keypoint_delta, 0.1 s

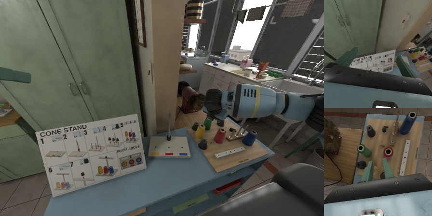R 310 405 478, 43 83 35, 63 1 -78, 27. L -340 67 221, 9 53 84, 99 5 -14, 110. Base. Head -17 34. Camera 601, 0 56 83, 100 0 0

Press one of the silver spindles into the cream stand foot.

R533518492496489519505489528 L500500500 B500500500 E501500
